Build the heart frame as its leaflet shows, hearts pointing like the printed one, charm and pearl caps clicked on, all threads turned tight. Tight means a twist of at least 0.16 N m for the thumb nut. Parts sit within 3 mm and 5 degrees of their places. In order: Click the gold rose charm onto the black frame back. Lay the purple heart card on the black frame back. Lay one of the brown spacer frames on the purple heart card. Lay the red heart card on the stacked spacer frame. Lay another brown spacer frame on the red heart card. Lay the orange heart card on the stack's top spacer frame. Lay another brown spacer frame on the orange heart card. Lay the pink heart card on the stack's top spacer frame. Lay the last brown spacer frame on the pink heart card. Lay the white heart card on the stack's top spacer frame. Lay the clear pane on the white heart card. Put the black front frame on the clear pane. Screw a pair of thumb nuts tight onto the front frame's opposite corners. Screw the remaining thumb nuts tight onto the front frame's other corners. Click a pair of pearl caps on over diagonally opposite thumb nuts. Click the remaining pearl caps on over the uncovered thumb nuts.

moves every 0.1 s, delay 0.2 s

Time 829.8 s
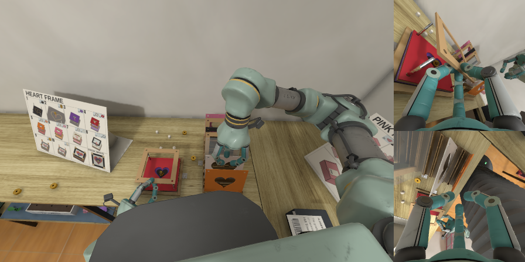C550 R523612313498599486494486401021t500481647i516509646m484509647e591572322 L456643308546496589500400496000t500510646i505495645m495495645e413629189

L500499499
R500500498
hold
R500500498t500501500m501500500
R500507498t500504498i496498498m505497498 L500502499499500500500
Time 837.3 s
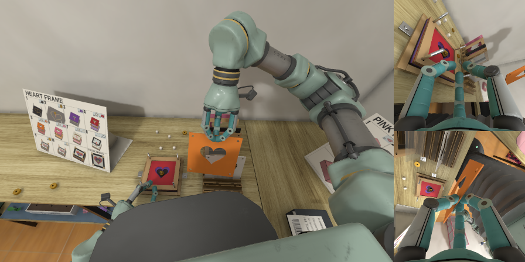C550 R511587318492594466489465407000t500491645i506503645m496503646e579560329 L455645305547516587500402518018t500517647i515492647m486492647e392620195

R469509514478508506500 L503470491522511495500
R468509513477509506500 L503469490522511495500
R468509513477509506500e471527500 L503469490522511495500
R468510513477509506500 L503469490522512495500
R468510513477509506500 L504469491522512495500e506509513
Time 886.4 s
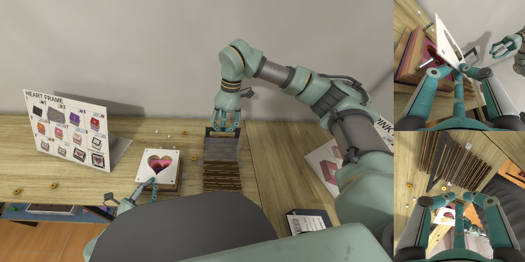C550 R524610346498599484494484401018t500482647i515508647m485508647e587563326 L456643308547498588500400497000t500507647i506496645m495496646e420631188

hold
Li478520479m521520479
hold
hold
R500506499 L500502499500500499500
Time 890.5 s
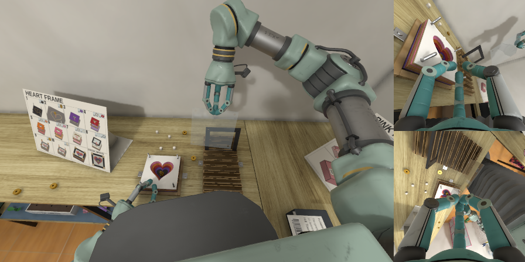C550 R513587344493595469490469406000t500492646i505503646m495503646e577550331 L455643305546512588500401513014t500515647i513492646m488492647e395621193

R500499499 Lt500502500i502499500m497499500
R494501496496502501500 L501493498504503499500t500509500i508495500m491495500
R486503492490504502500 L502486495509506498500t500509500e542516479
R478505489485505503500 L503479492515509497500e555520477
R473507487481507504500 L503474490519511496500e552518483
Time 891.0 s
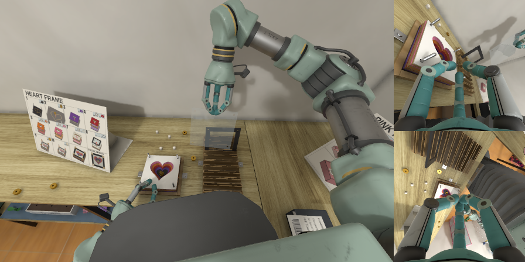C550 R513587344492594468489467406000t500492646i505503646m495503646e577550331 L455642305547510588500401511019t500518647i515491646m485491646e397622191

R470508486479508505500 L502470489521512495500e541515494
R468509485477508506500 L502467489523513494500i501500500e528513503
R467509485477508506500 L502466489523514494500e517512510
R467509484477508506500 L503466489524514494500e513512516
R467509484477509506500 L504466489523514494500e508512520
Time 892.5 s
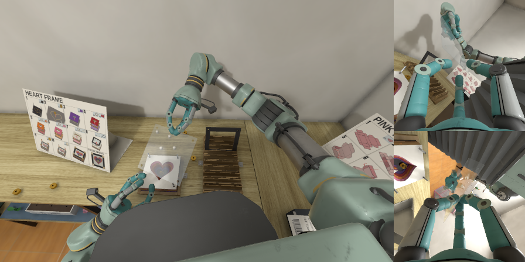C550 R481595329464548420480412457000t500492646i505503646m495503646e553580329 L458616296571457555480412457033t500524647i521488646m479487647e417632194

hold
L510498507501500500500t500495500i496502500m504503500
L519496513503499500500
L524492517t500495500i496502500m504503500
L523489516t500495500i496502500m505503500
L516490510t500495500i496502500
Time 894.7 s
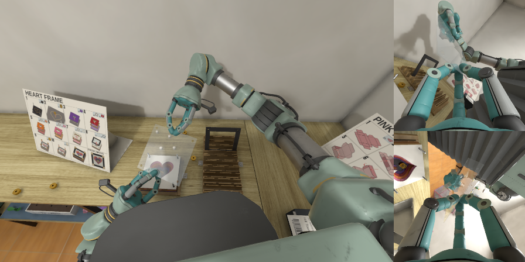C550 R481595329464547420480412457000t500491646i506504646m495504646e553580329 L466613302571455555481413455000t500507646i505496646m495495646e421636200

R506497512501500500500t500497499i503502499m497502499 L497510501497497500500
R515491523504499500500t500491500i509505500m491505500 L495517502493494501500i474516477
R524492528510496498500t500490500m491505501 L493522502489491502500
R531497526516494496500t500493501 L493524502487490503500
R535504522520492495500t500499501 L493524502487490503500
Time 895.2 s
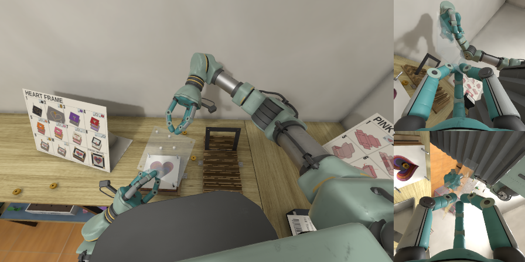C550 R482595332464548420480412456010t500484646i510506645m490506645e553578330 L465617303570457557482412456000t500507646i505496646m495495646e422636199

R537508520523492495500 L492524503487490503500
R537510519524491495500t500502500m499500500e521480502 L492524503487490503500
R537510519524491494500 L492524504487490503500
R537510518524491494500 L492525503487490503500
R537510518524491494500 L492525503487490503500
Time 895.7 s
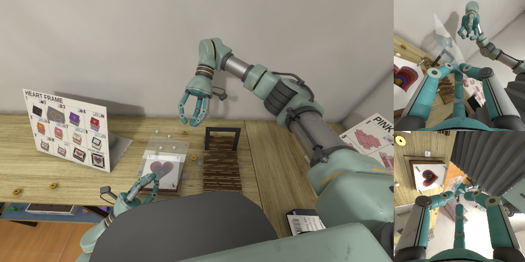C550 R495597342474568432481427435023t500479647i517510646m483510647e560565333 L462627305563470572490405470000t500507646i505495646m495495646e424634193

R537511517524491494500 L492524503487490503500
R537510518524491494500 L493524503487490503500
R537511518524492494500 L493523504488490503500
R536511518524492495500 L493521503490492503500
R536511517524492495500 L495515502493494502500
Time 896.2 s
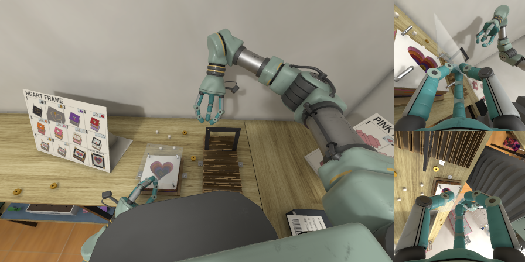C550 R509602350487588454485452413023t500480647i517510646m483510647e570561332 L458637307553486583496401486000t500507646i505495646m495495646e425632188

R535513517523491495500
R530525514519493495500
R523537511515494496500
R514534506
R507522502
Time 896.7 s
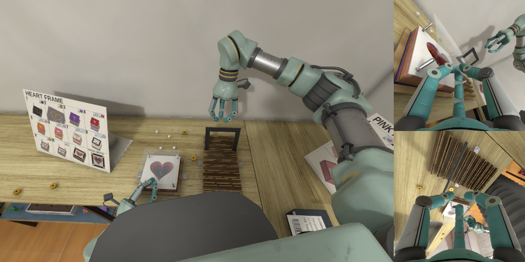C550 R523608358497598482493482402023t500480647i517510646m483510647e582560329 L456643308547496588500400495000t500507646i505495646m495495646e425632187

hold
hold
R500499499501500500500
R500499499
hold
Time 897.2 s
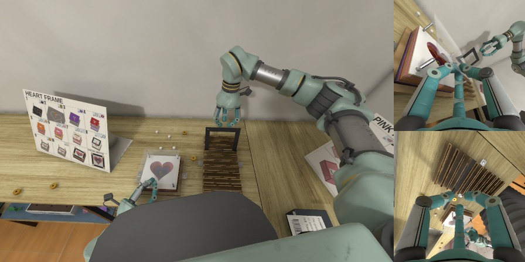C550 R527617360499599489496489401023t500480647i517510646m483510647e585564327 L456643308547496588500400496000t500507646i505495646m495495646e424632187

R500500499
R500506498 L500501498
R500514497 L500504497500500499500
R500519497 L500507497
R500521497 L500509498
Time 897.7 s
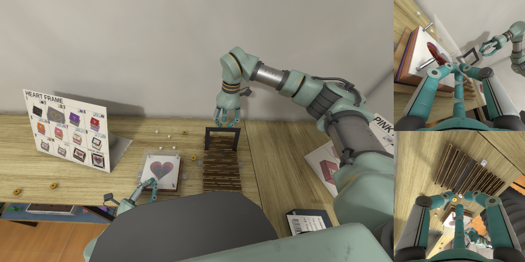C550 R527618360499599490496490401023t500480647i517510646m483510647e585565327 L456644308547496588500400495000t500507646i505495646m495495646e425632187

R500519497 L500510499
R500517497 L500510499
R500512497 L500507499500501500500
L500504499
hold
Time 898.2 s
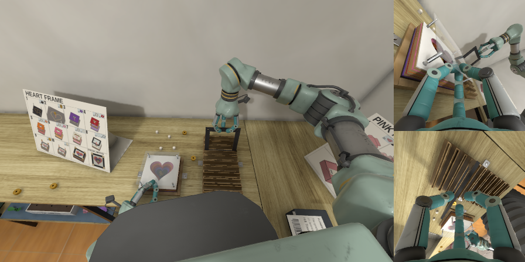C550 R527626359499599490496490401023t500480647i517510646m483510647e585569326 L456647308547496588499400496000t500507646i505496646m495495646e427633187

hold
hold
Rt500504500i497498501m503498500 L500501499492499501500t500482489i479513484m521514484
Rt500505500m504497500 L499502498487498502500t500494497i492505496m508505496
Rt500505500i496498500m504497500 L495501491487498502500t500501500i501500500m499500500
Rt500505500i495497500m504497500 L490499482t500502500i502499500m498499500
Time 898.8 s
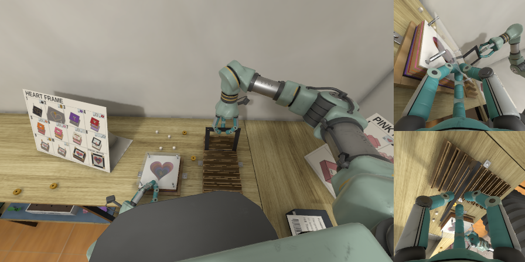C550 R527627359499599490496490401022t500481647i516510646m483510647e585571325 L456649308547497588499400497000t500508646i505495646m495495646e427633188

Rt500505500i495497500m505498500 L488499475t500502499i502498499m498498499
Rt500505500i495497500m505498500 L487498473498500500500t500503499i503498499m497498499
Rt500500499i495497500m505497500 L491494479495501500500t500504500i504499500m496498500
Ri494496499m505496499 L494488488493500500500m496499501
Rt500500499i494495499m503497499 L501482498492501500500i503500501m497500501
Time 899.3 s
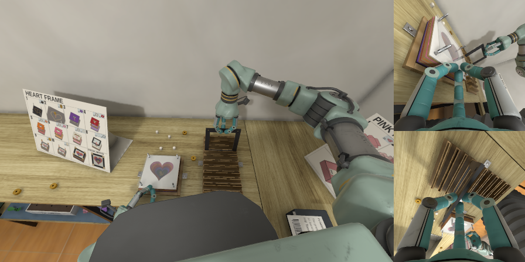C550 R527627359499599490496490401009t500487647i510507648m490507647e585571325 L453649302546508588501400509005t500511646i508493646m492493646e417627182

Rt500512495i489492492m511493493 L503480504492500499500e399463555
R499497500t500521490i479487483m521488484 L503481507492500500500e406462568
R499480502t500527484i473483474m528484475e497492503 L506488513493499501500m499500500
R499458505 L512494521
R498438507i474483476 L516503521
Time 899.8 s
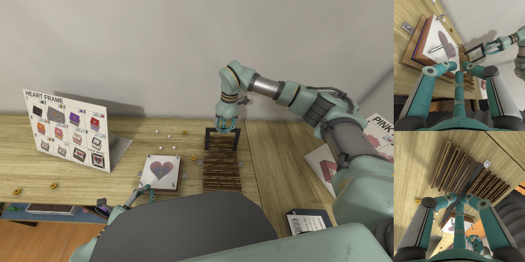C550 R527627359500599490496490401002t500487647i505504646m494504646e585571325 L454644301547516587500402518012t500514647i512493646m488493646e389616193

R496427506m526484477 L514511515
R494423504 L509517506
R492422502 L504518501
R486430497496502501500 L501515500
R480441491490503502500 L500508499
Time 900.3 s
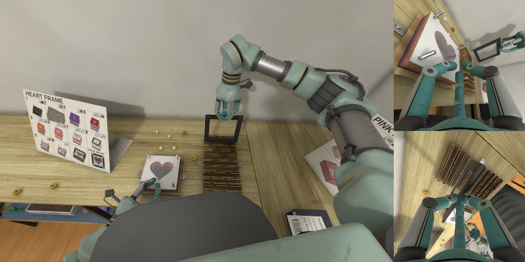C550 R526607361499599490496490401001t500489646i505505646m495505645e584558328 L458646307546520587501403522013t500514647i512493647m488493646e383617207

R473461484484505503500 L495493495504500499500
R469480479480507504500 L489477489510500499500
R474494481483506504500 L487474487511500499500
R483498486 L490481489
hold
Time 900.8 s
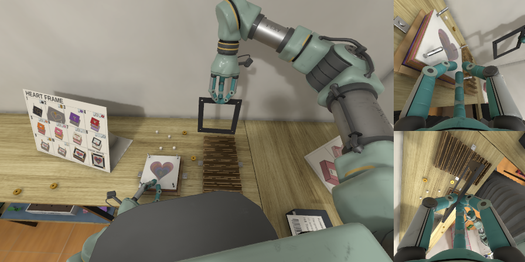C550 R518587358496597477492477403001t500489646i505505646m495505645e576545331 L457647307546517587500402519013t500514647i512493647m488493646e388619202

R498499496498501501500
hold
hold
R496500496497501501500 L502493499504502499500t500502500i501499500m499499500e529513485
R491502491493502501500 L502490496507504499500t500510500i509495500m491495500e552520475
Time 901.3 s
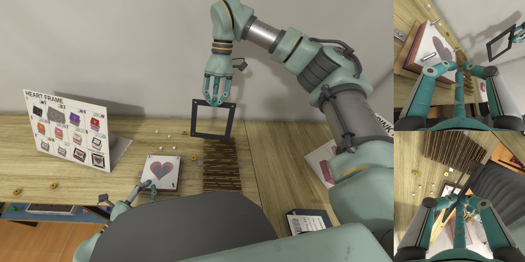C550 R513587355493595468489468406001t500489646i505505646m495505645e572546332 L455642304546511588500401512013t500514647i512493647m488493646e394620192

R486503488490504502500 L502487494509506498500i509495500e562522472
R484504486489504503500 L501485493511507498500e553518481
R479505482485506504500 L502480492514509497500
R473507478482507504500 L503474492518511496500i501499500
R469508475479508505500e478530503 L503470491521512495500
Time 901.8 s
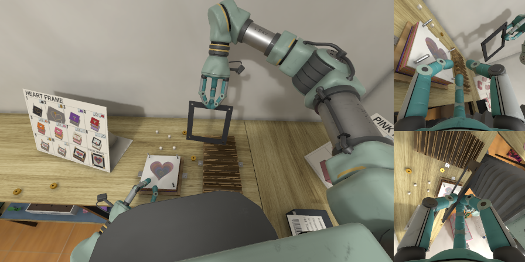C550 R510587352490591461487460409001t500489646i505505646m495505645e570548333 L455639303551504586499400505031t500524647i520489646m480488646e409625185

R467508474478508505500e477535501 L503467490523513494500
R467508473477508506500 L503466490524514494500
R467509472477508506500 L504466490524514494500
R467509472476509506500 L504467490524514494500e504511524
R467509472476509506500 L504469491522513495500e502511525
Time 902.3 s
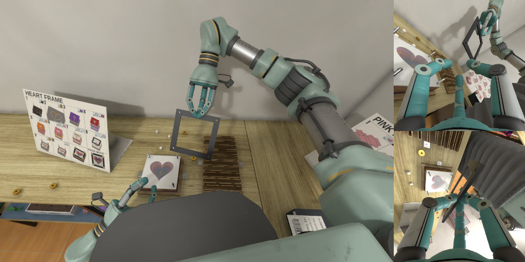C550 R498590343480578440482437424001t500489646i505505646m495505645e563559333 L457628300563480575492402480033t500524647i521488647m479488646e419630186

R467509472476509505500 L503477493516510496500
R469509473478508505500
R477506480484506504500
R487503487
R495500494 L501498499
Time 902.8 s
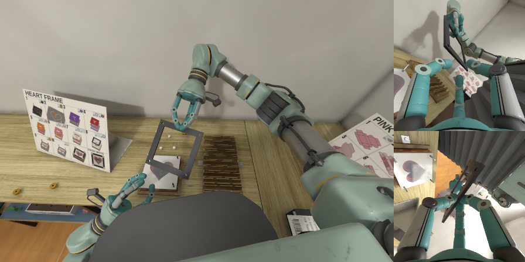C550 R485594332467554423480416450001t500489646i505505646m495505645e555576330 L458617297571459557482411458033t500524647i521488647m479488646e420633193

hold
hold
hold
hold
L509493505499500501500t500495500i496502500m503502500
L516487511498500501500m504502500
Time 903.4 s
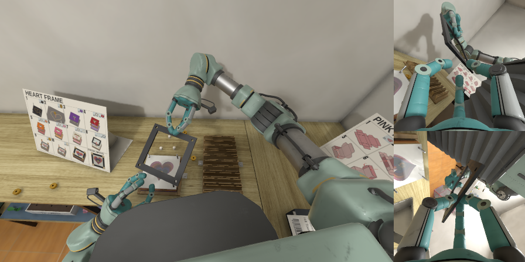C550 R481594329463547420480412457001t500489646i505505646m495505645e553581329 L458617297572458556481411458033t500524647i521488647m479488646e419633194

L521483514t500494500i496502500m504502500
L520484514t500495500i496503500m504502500
L515489509t500495500i496503500m504502500
Lt500495500i496503500m504503500
L504496501t500495500i495502500m504503500
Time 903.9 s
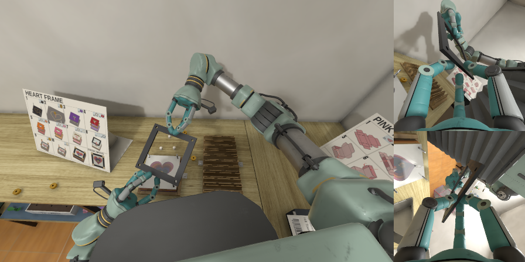C550 R481595329463547420480412457001t500489646i505505646m495505645e553581329 L464612301572459556481411459021t500517647i516491647m483490647e420634196

Lt500495500i495502500m504503500
Lt500499500i495503500m505502500
Li495504500m501500500
Li495504499m499500499
Li494504499
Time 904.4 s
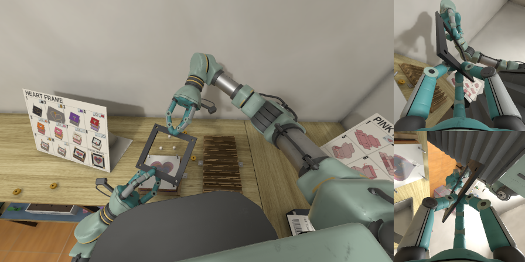C550 R481594329463547420480412457001t500489646i505505646m495505645e553581329 L465611302572459556481411459010t500513648i510493647m489493647e421635198

Lt500493497i493505496m507505497
Lt500484491i483511487m519511489
Lt500476485i475517477m527516480
Lt500475484i474518476m525516480
R501499499t500519489i480487483m520487484 Li476517478m525515480
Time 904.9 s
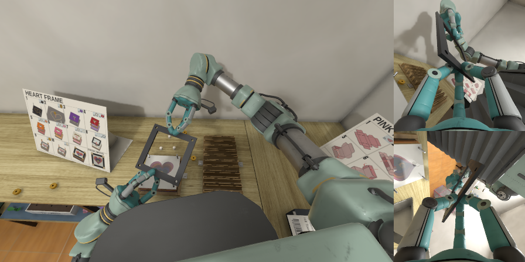C550 R481595329463547420480412457001t500489646i505505646m495505645e553581329 L465611302572459556482411459002t500512647i504495646m493495645e421635198

R501500499t500507497i492495495m507495495 L500501499
R500501499t500499500i501500500m499500500 L500502499i475517477
R500503500t500498500i502501500m498501500 L499504499m524515480
R500502502t500497500i503501500m498501500 L498505500499500500500
R506494510501500500500t500497499i503502499m497502499 L497511501496497501500
R512486517503499499500t500493499i509504500m493504500 L495518502493494502500
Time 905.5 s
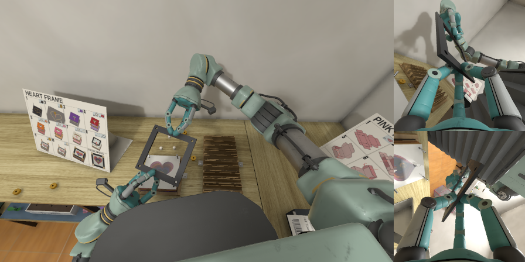C550 R481595329463547420480412457006t500486647i507506647m492506646e553582329 L465612302572459556482411459001t500511646i504495645m494495644e421635198

R516487516509498497500t500493499m492503500 L494524503490491503500
R516495508516497495500t500495500m494502501 L493527503489490503500
R515504500521496493500t500501500 L493527504489489503500
R514510495523496493500 L492527504489489503500
R513512493523496492500i501500500 L492527504489489503500
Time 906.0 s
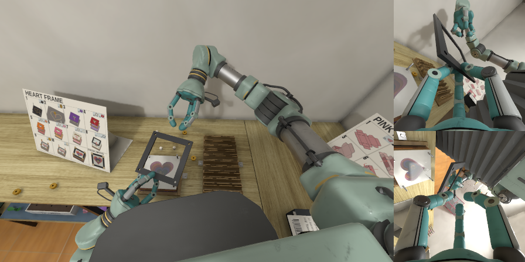C550 R485593334467556424479417448023t500478646i515510646m485509646e554575331 L463620303567467566487406467001t500511646i504495645m494495644e423634194

R513513492523496492500m499500500 L492527504488489503500
R513513492524496492500 L493527504488489503500
R513513492524496492500e513498499 L493527504488489503500
R513513492524496492500e512498499 L493527504489490503500
R513514492524496492500e511498499 L493526504489490503500
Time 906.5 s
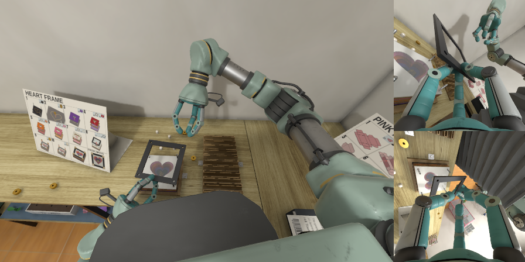C550 R491599333477579444475439425022t500480646i517510646m484509646e561572331 L460632306558481579494402481001t500511646i504495645m494495644e426633190

R513514492524495492500e511497499 L494524504490491502500
R512514492524495492500 L495521503491492502500
R513513491523495493500 L496515502494494501500
R512514491523496493500
R513514491523496493500e509487501
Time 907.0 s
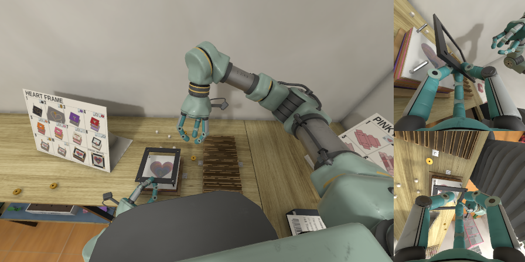C550 R496605331490595471475469408023t500480646i517510647m483509646e566572331 L457642308548494587499400494001t500511646i504495645m494495644e428633187

R512514492523496493500 L500500499
R509510494517497494500
R505505495
hold
hold
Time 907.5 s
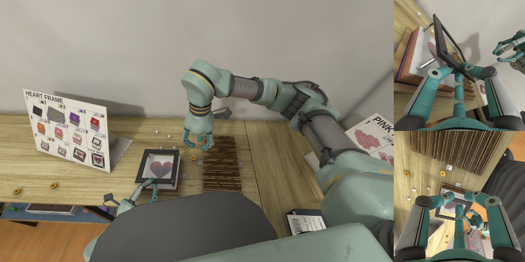C550 R500611329499600498478498402023t500480646i517510647m483509646e569568331 L456644308546496589500400496001t500511646i504495645m494495644e429633187

hold
hold
L500501500501501501500
L499503500502501502500
L499506500
L499508499
